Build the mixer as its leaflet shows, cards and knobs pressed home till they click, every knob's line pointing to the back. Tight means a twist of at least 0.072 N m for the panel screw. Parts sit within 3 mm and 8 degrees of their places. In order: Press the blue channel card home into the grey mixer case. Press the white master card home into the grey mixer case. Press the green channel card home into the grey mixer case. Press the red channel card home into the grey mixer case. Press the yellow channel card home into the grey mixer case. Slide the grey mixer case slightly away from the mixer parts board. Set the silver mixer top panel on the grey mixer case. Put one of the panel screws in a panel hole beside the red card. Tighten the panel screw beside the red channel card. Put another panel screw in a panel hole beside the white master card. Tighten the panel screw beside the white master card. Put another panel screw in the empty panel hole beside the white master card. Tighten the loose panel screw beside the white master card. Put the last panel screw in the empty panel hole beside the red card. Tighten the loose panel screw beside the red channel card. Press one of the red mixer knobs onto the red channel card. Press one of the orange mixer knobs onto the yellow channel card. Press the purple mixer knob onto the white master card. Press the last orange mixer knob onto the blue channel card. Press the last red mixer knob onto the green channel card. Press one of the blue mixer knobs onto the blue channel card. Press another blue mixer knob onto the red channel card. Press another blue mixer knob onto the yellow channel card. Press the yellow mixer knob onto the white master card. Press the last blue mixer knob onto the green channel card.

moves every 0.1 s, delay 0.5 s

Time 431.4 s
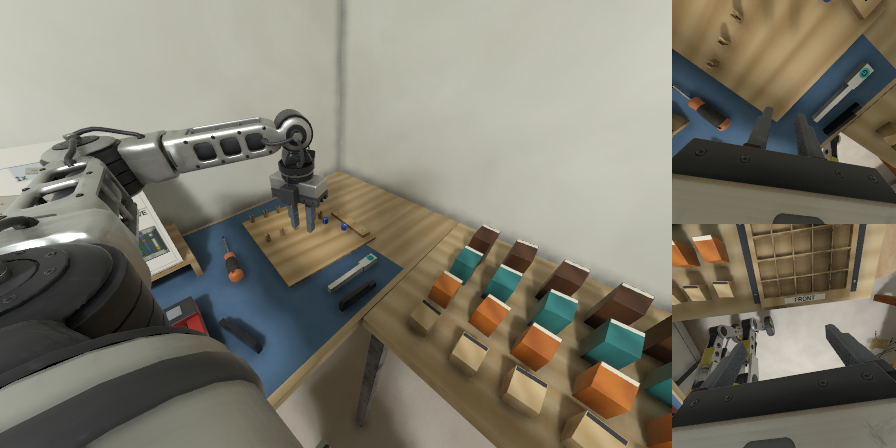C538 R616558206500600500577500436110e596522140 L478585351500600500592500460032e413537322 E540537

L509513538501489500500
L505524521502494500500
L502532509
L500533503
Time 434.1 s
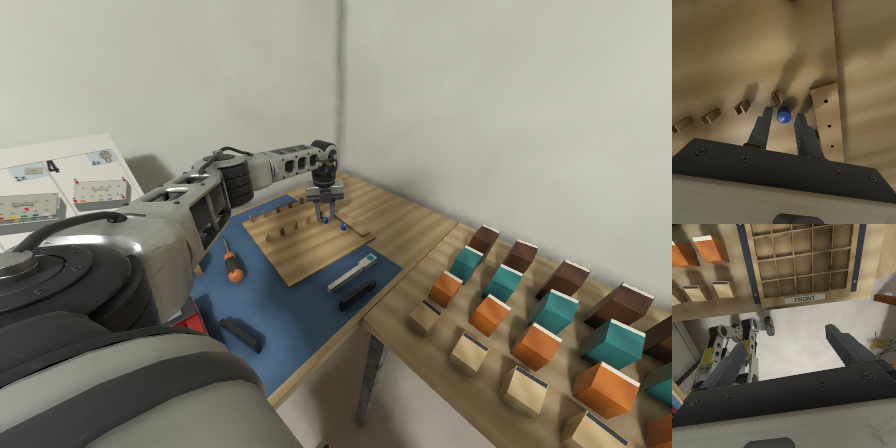C538 R616558206500600500577500436110e596522140 L488612394500600500599500514032e449548334 E540537

hold
hold
hold
L500489500
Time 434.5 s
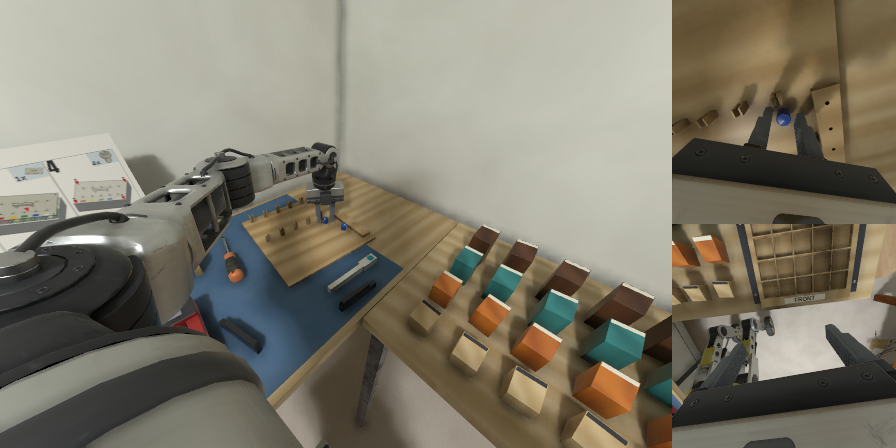C538 R616558206500600500577500436110e596522140 L488613394500600500599500514018e449548334 E540537

L500476500500502500500
L500463500500514500500
L500455499500528500500
L498448495499539500500
L493448489499545500500e483476499
L483464475500545500500
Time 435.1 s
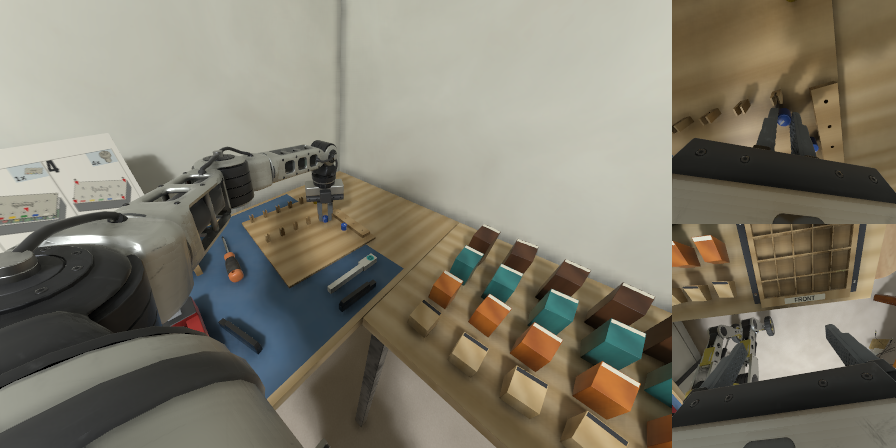C538 R616558206500600500577500436110e596522140 L488608394500600500599500513018e448546334 E540537

L475484461500542500500
L469496451499540500500
L467499446499540500500
L466500443499541500500
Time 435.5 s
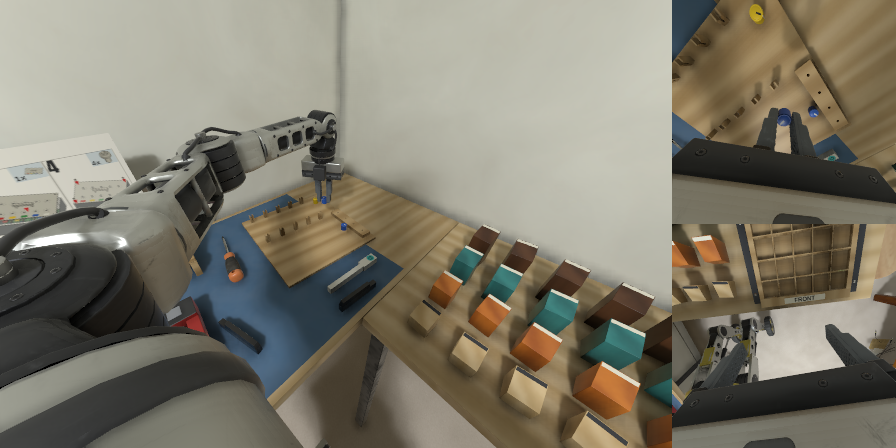C538 R616558206500600500577500436110e595522140 L487587392500600500592500462018e443537334 E540537

L465501442498542500500
L465501443498542500500
L465501443499541500500
L465500443499541500500
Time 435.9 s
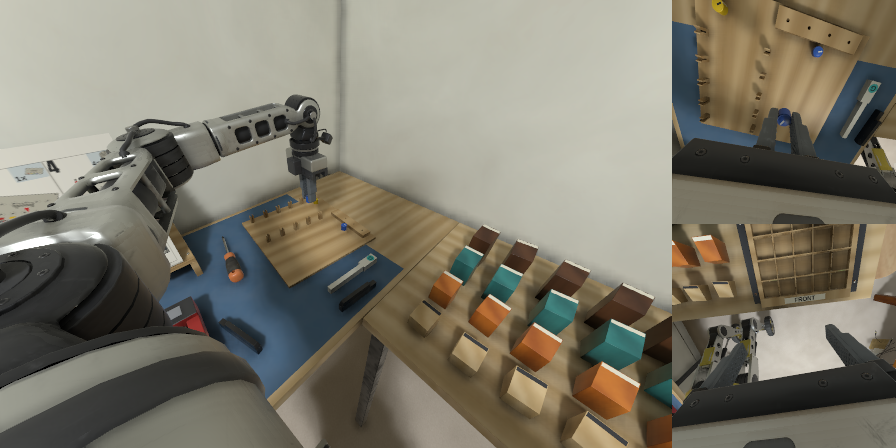C538 R616558206500600500577500436110e596522140 L475583373500600501554501416018e420536326 E540537

L465500443499541500500e463500448
L467501445499540500500e468503444
L469501448499538500500e474503442
L475500459499530500500e482500449
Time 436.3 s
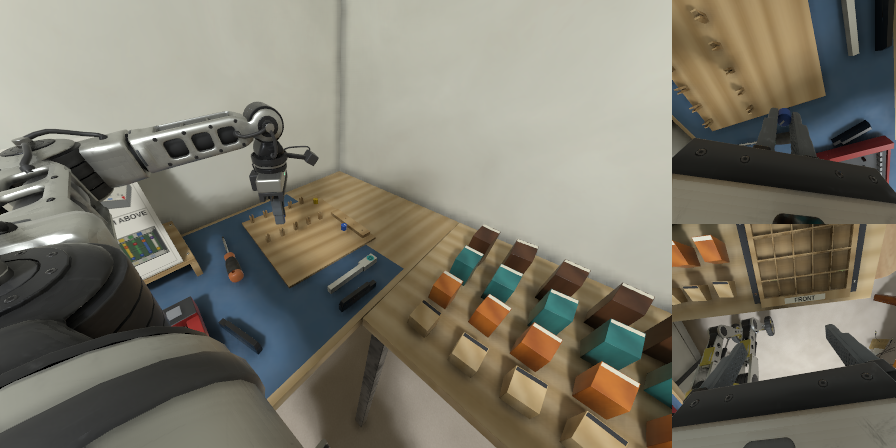C538 R616558206500600500577500436110e596522140 L462583351500600501503501400018e404536314 E540537

L482500471499521500500e489502463
L490501485499512501500
L496501494
hold
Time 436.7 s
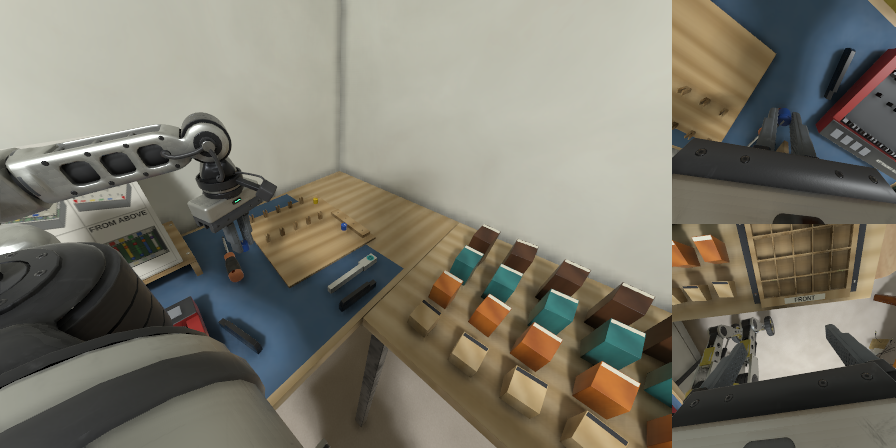C538 R616558206500600500577500436110e596523140 L448583328500600501446501416018e389535292 E540537

hold
hold
B496500505
B487500516
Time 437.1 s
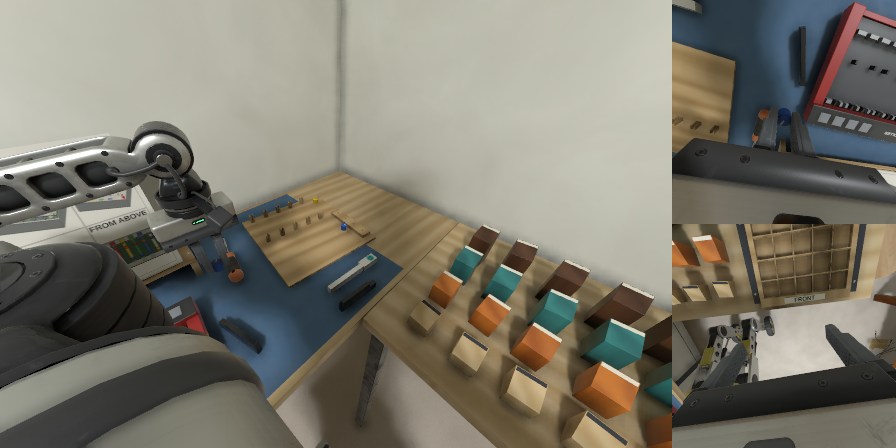C538 R616558206500600500577500436110e596523140 L441583317500600500425500434018e383536275 E540537

B476499530
B466499543
R499500500 B457498554
L499500500 B449497564
B444496571
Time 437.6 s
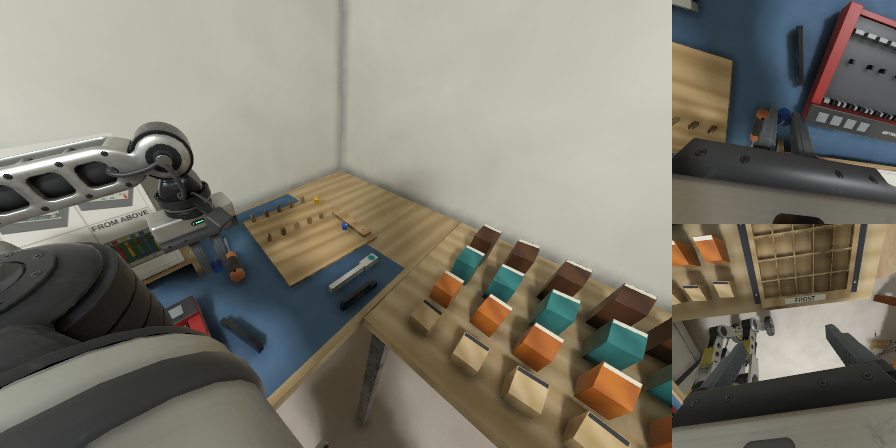C538 R616558206500600500577500436110e595522140 L441583317499600499425499433018e383536275 E540537

R500500500 L499499499 B441496575
B441496575
B443496573
B447496568
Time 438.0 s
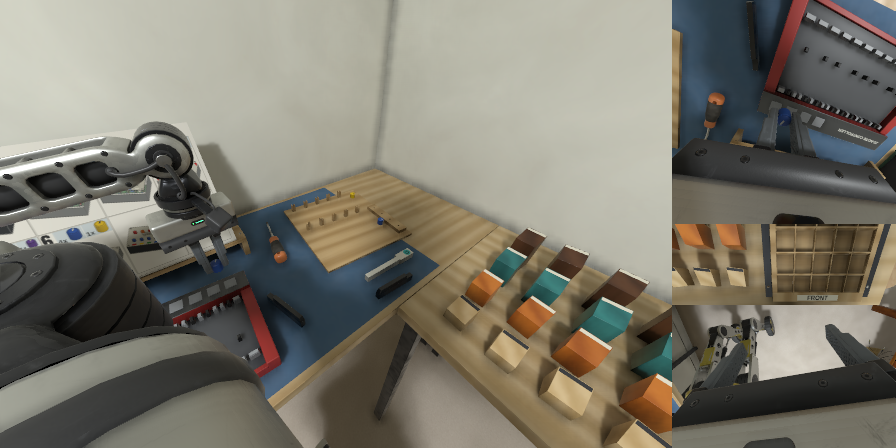C538 R616558207500600500577500436110e596523140 L441583317500600500425499433018e383536275 E540537

B453497561
R501500500 B461498551
B470499538
R501500500 B480500525
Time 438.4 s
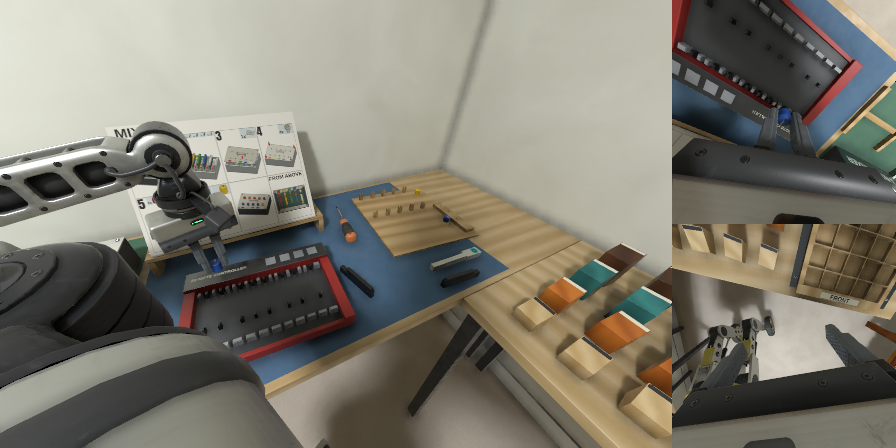C538 R616558207500600500577500436110e596523140 L441583317500600500425500433018e387536280 E540537

B491500511
R500500500 L502500501
R501501500
hold
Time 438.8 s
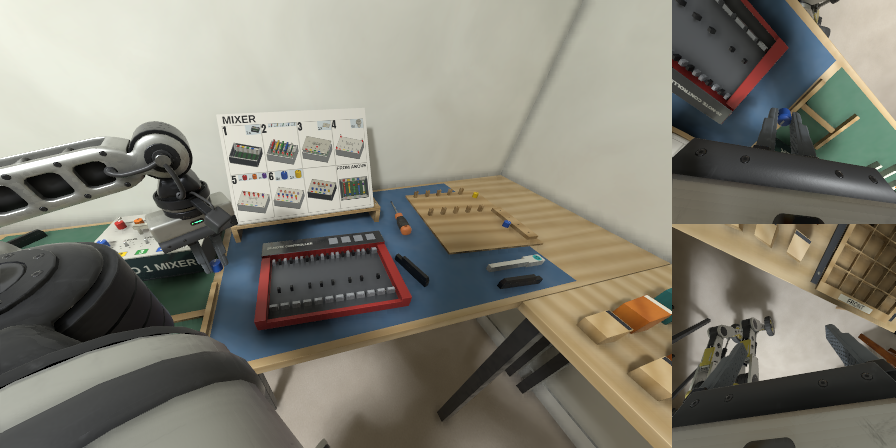C538 R616558207500600500577500436110e596523141 L441583317500600500425500433018e383536275 E540537

hold
L488500507
L475500515
L459501525
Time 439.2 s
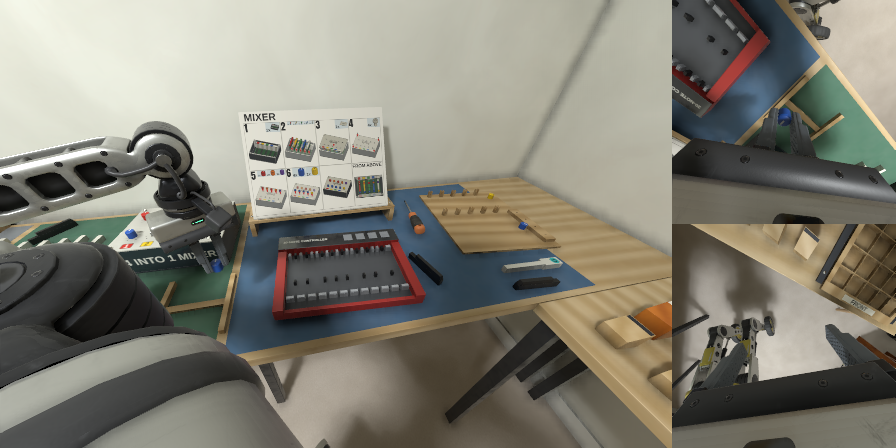C538 R616558206500600500577500436110e595523140 L441583317500600500425499433018e383536275 E540537

L448501532500501500500e497502487
L441501535e499503493
L439501536e500501500
L439501536501501501500e501498508
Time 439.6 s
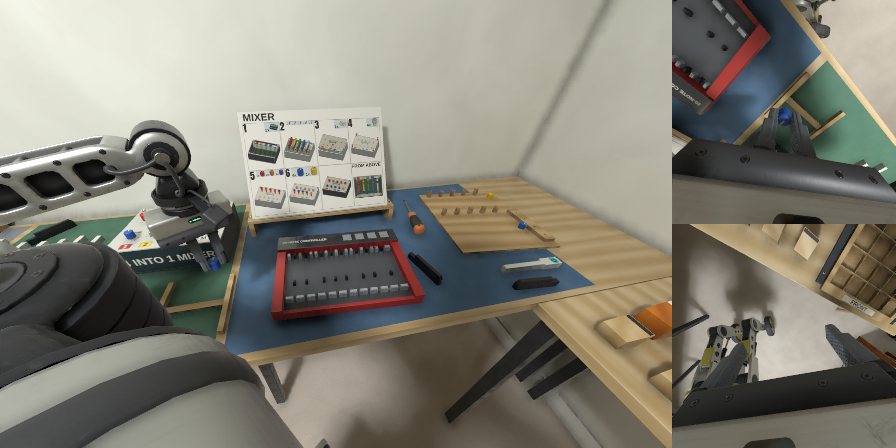C538 R616558206500600500577500436110e595523140 L438583319500600500425500433018e383536274 E540537

L440500537e502499515
L441500536e503500521
L445501533
L458501526
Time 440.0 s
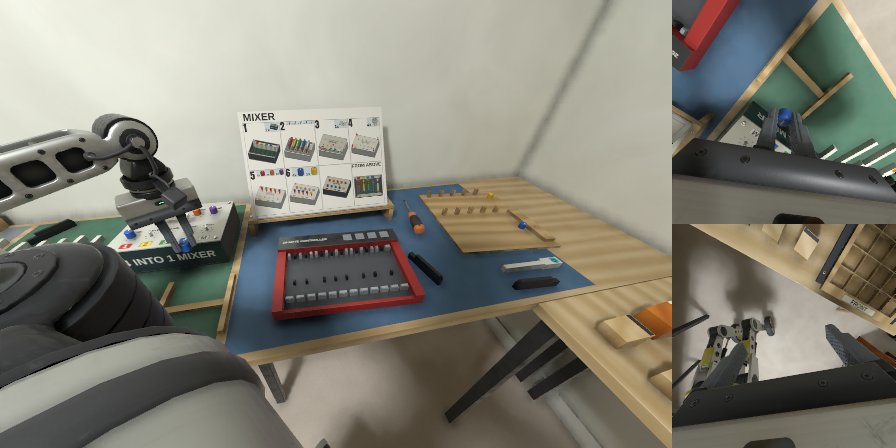C538 R616557206500600500577500436110e596522140 L416583332501600499425500434018e382536269 E540537

L473500518
L487499509
hold
L500500501500501500500
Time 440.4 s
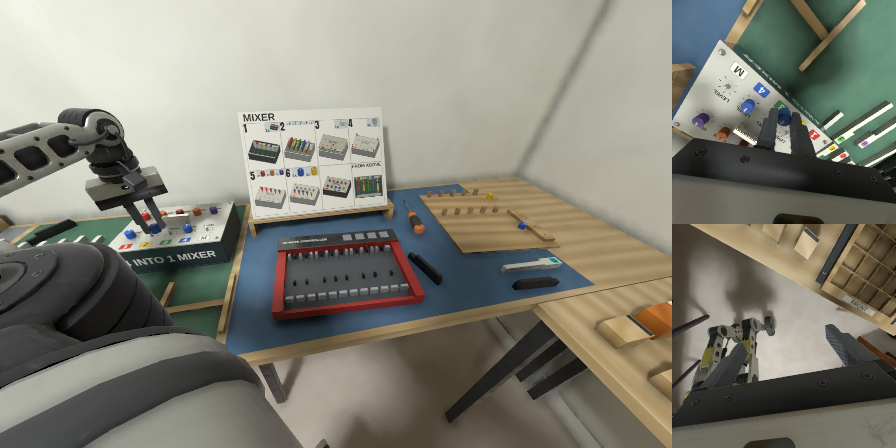C538 R616558206500600500577500436110e596523140 L390583347501600499424500435018e383536275 E540537

hold
hold
hold
hold
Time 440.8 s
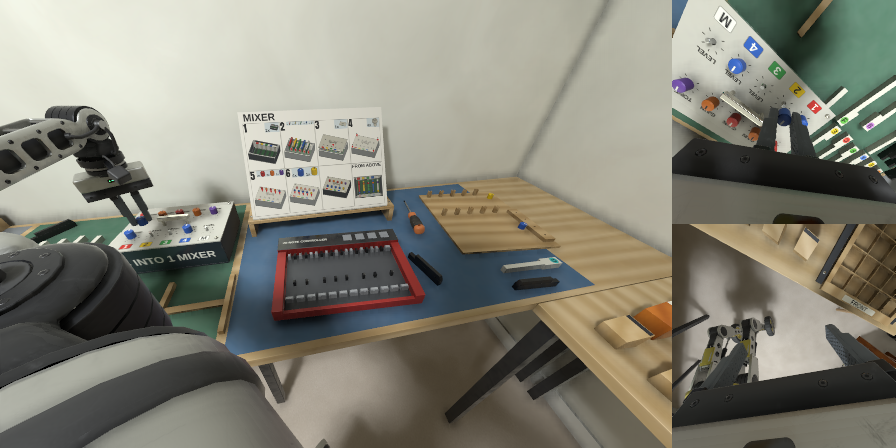C538 R616558206500600500577500436110e595522140 L380583354500600500424500435018e385535282 E540537

hold
L501500501
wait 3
L500511499500499500500
L500521499
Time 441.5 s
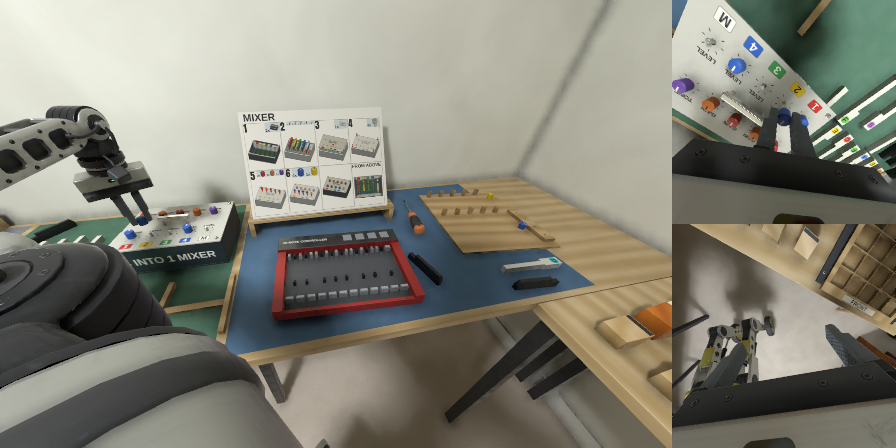C538 R616558206500600500577500436110e595522140 L380584354500600500424500435018e385535282 E540537

L500522499
L501519500e499505499
L500517500e501507500
L500516500
L500514500
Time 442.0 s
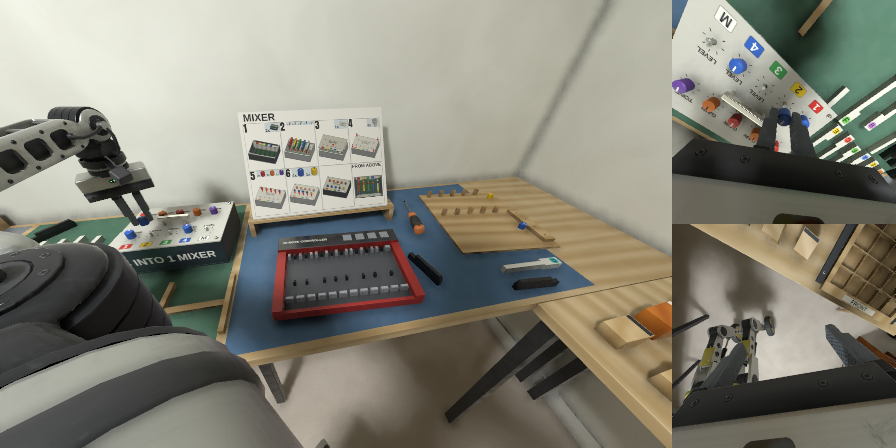C538 R616558206500600500577500436110e595522140 L380585354500600500424500435018e385535282 E540537

L500514500
hold
hold
L500505500
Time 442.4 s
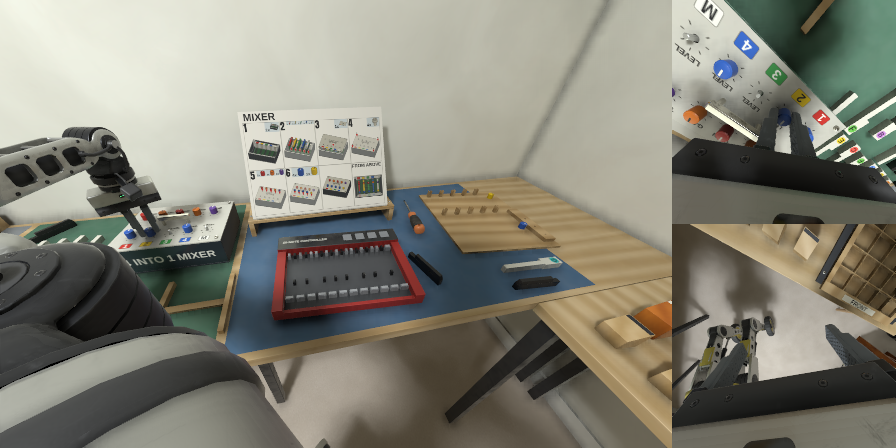C538 R616558206500600500577500436110e595523140 L380592354500600500424500435018e385536282 E540537

L500499500
L500498500
L500498500500500500511
hold
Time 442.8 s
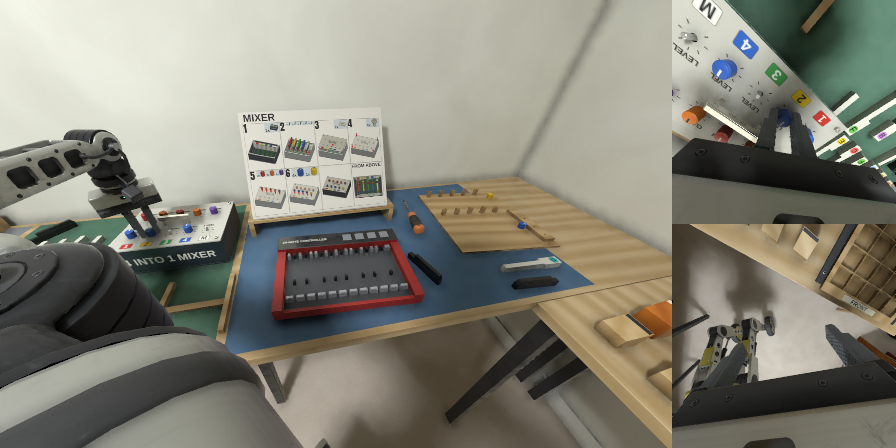C537 R616558207500600500577500436110e595523141 L380593354500600501424500434018e384537282 E540537

hold
L500499500
L501497500
L501487500
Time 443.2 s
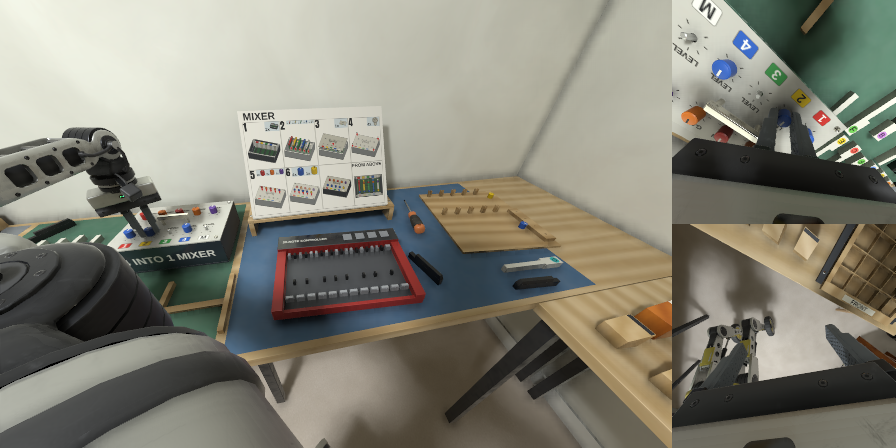C538 R616557206500600500577500436110e596523140 L380593354500600500424500435018e385536281 E540537

L506477499500499500500
L527481492500495500503
L551491485500492500500e496502489
L564497482500490500500e498504491
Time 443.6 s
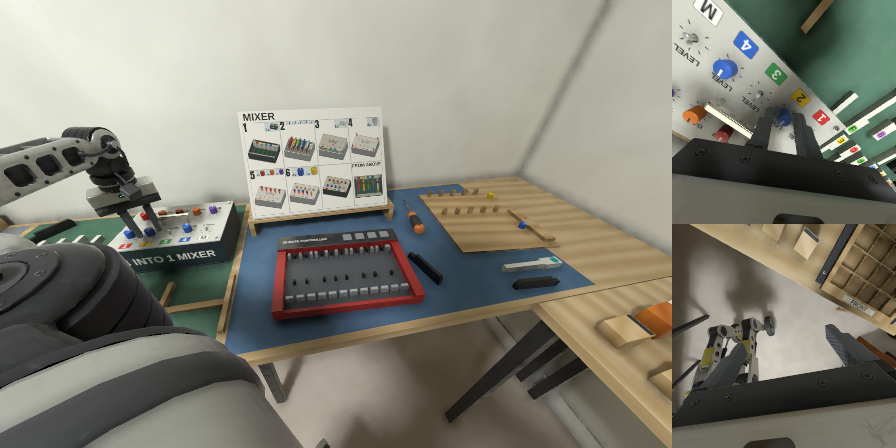C538 R616557206500600500577500436110e596523140 L380592354500600500424500435029e385536282 E540537

L567500482500489499500e499502498
L568501481500488499500e501500505
L569500481500488499500e504500511
L569500481499489499500e506500520
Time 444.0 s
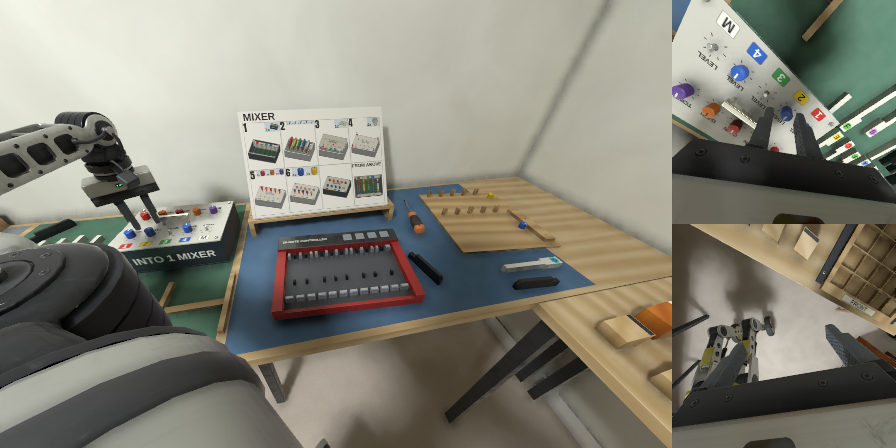C538 R616557206500600500577500436110e596523140 L385585352500600500426500432032e384535280 E540537

L569501481499489499500e509501528
L569501481500489500500e513500535
L568500481500489500500e518500541
L566500482500489499500
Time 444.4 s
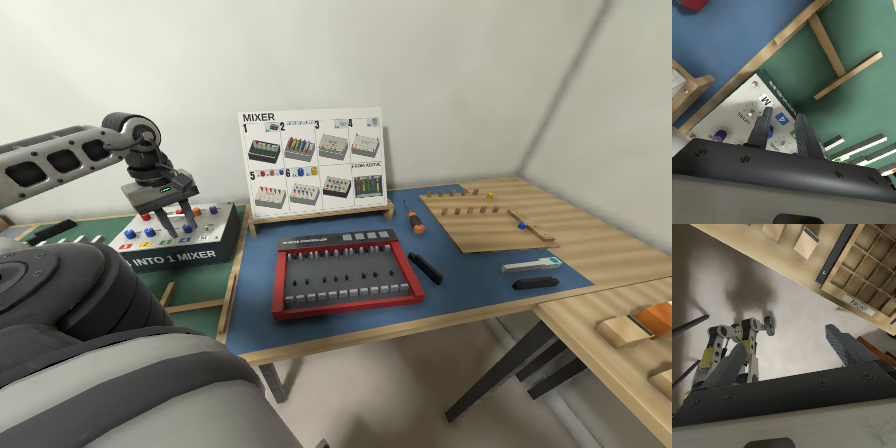C538 R616558206500600500577500436110e596523140 L417585344500600501439500420032e384536280 E540537

L561500484500490499500
L547501487500492499500
L531500491500495499500
L515500496
